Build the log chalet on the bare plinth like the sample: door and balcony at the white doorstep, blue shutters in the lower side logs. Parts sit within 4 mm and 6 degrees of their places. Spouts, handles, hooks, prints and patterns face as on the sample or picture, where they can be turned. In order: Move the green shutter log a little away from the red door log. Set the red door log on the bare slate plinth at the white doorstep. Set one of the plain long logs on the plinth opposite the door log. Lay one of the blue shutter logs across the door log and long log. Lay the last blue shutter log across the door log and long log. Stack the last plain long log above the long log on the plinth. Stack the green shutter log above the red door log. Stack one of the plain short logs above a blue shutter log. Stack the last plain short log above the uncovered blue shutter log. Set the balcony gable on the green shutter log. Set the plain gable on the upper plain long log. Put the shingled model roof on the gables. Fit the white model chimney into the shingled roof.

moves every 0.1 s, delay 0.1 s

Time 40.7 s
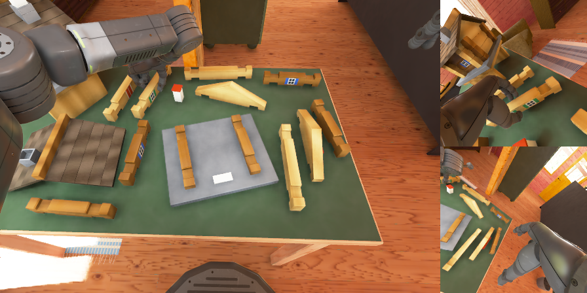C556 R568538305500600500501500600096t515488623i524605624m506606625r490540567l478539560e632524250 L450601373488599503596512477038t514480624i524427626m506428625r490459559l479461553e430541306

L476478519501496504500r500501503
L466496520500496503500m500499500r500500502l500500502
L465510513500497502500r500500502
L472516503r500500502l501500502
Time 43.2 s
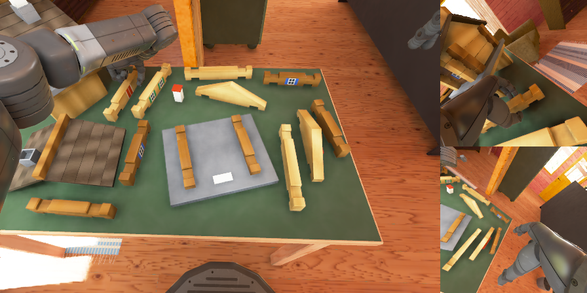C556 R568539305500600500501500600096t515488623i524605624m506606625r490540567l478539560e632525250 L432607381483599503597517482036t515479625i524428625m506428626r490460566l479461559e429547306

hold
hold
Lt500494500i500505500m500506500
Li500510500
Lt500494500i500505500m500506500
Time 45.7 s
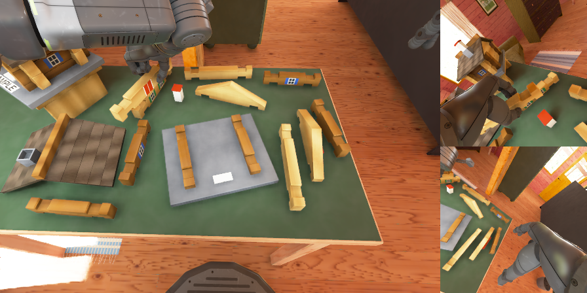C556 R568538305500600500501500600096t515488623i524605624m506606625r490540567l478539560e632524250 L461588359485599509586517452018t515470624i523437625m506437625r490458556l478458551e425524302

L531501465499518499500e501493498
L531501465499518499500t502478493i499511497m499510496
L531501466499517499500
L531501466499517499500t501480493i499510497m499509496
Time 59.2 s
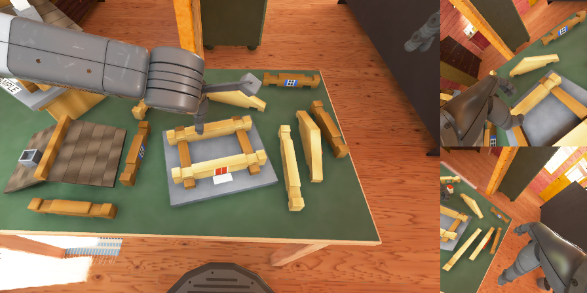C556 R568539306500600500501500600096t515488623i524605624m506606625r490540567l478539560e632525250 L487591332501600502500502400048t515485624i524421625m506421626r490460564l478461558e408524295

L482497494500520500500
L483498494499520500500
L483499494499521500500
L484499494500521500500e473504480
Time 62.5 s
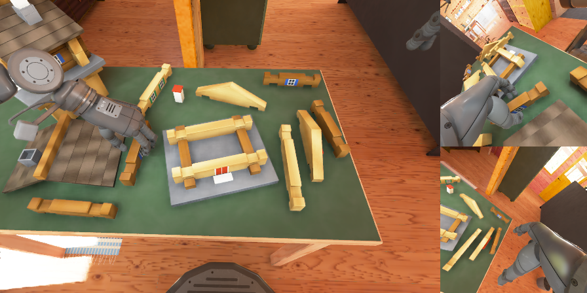C556 R568539306500600500501500600096t515488623i524605624m506606625r490540567l478539560e632525250 L450606319500600500400500505036t515479624i524428625m506428625r490460566l478461559e376544268

Lt500499500i500501500m500501500r499500500l501500500
Lt500491499i500505500m500505499r500500499l501500499
Lt499507502i501498501m500497501r500500501l500500501
hold
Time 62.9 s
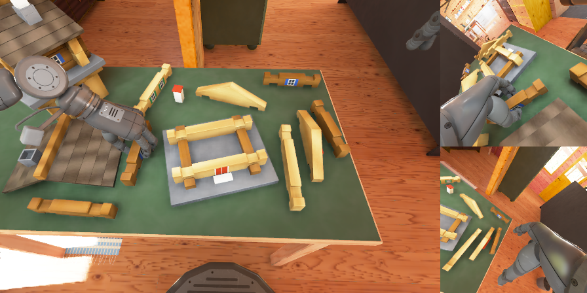C556 R568539306500600500501500600096t515488623i524605624m506606625r490540567l478539560e632525250 L450608320500600500400500505024t515471623i524432625m506432624r490460565l479461559e376544268

Lt500500501i500503501m500503501
Lt500495500i500505500m500504500
Li500506500m500505500
Lt500498500i500502500m500501500
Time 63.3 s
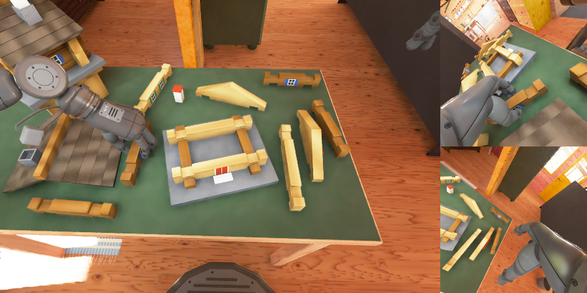C556 R568539306500600500501500600096t515488623i524605624m506606625r490540567l478539560e632525250 L450608320500600500400500505023t515472624i524434626m506434625r490460566l479461559e376544268

Lt501489497i499506498m500505498r500500499l500500499
Lt502476492i498512496m500511496r500500497l501500498
Lt503468486i498517494m499515493l501500497
Lt503471488i498515495m499514494r500500497
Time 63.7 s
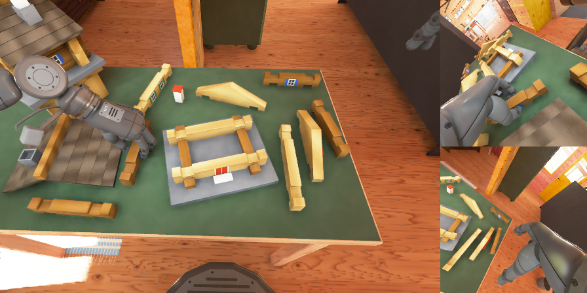C556 R568539306500600500501500600096t515488623i524605624m506606625r490540567l478539560e632525250 L450608320500600500400500505018t515469624i524436625m506436625r490460564l479461558e376544268

L500497499i498516495r500500497l501500497
L500493499t503474489i497515495
L501486499500499500500t503476491i498514496m500513495r500500497l500499498
L503478499t503479492i498513496m500511496r500500497l500500498
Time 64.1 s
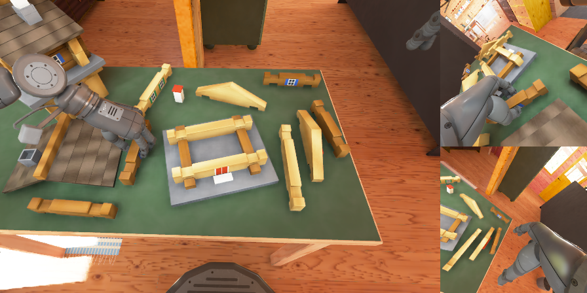C556 R568539306500600500501500600096t515488623i524605624m506606625r490540567l478539560e632525250 L450605320500600500400500505017t515468624i523436625m506436625r490460560l479461554e375544268

L510471498500496500500t502481493i499512496m500510496l500500498
L522467496500493500500t502483495i499510497m499509497r500499497l500499498e504483504
L533469495500489500500t501485495i499509497m499508497
L541475494500487500500
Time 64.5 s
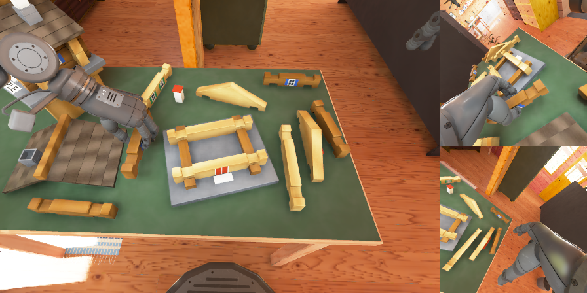C556 R568539306500600500501500600096t515488623i524605624m506606625r490540567l478539560e632525250 L458594319499600500400499496018t515469624i524437625m506436625r490459557l479460552e377538269

L545484493500486500500t502485496i498508498m500507498r499499499l500499499
L547490492500487500500t502484495m500507497e520481522
L541497493500489500500t502482494i498509497m500508497r500498499l500499499e521481521
L529505495500493499500
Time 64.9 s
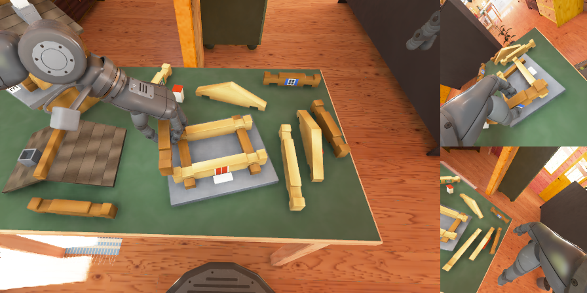C556 R568538306500600500501500600096t515488623i524605624m506606625r490540567l478539560e632525250 L475589316499600500402499479018t515469624i523436626m506436625r490458556l478459551e384530277

L515508497500496499500t502483495
L506507497
L501503499t502481494i499510497
hold
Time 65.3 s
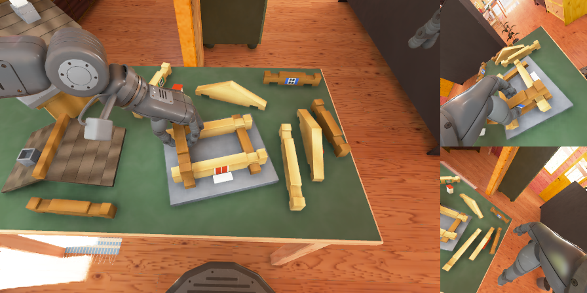C556 R568538306500600500501500600096t515488623i524605624m506606625r490540567l478539560e632524250 L480592316499600500403499475018t515469624i523436625m506436625r490457556l478458551e387530280

L499500500
hold
hold
L499501499
L499504499501500499500
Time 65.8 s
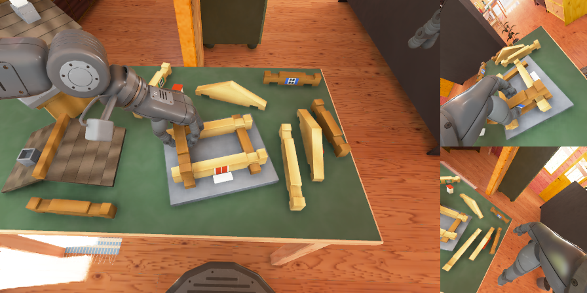C556 R568538306500600500501500600096t515488623i524605624m506606625r490540567l478539560e632525250 L480592316499600500403499475018t515469624i523436625m506436625r490457556l478458551e386530280

L499507499
L499510499
L500512499t502482494i499509497
L500512499
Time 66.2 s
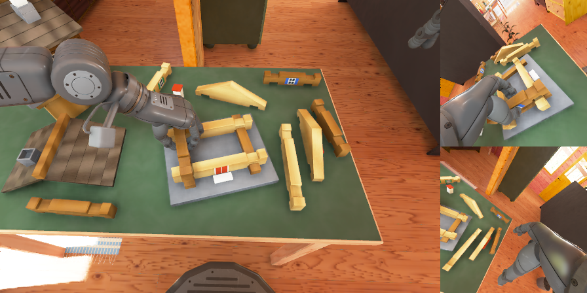C556 R568538306500600500501500600096t515488623i524605624m506606625r490540567l478539560e632525250 L479597316500600501403500475018t515469624i523436625m506436625r490457556l478458551e386533280

L500508499
L499505499
hold
hold
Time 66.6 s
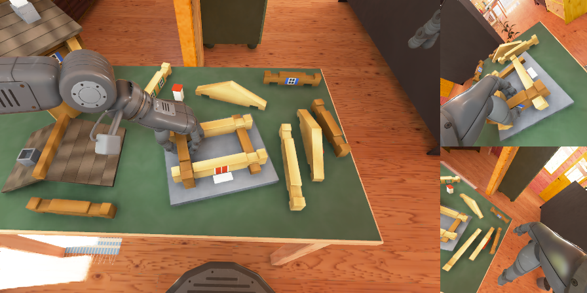C556 R568538306500600500501500600096t515488623i524605624m506606625r490540567l478539560e632525250 L480599316500600501403501475018t515469624i524436625m506436625r490457556l478458551e386534281

R498504507t500503501i500494501m500497500 Lt501486496i499507498m500507498
R497511516t500508501i500489501m500492500 L500499499t500495499i500502499m500502499
R495520529t500512501i500486501m500488500 Lt500501500i500499500m500499500
R493526539500501500500t500511500i500488500m500488500 L500497499t500501500i500499500m500499500
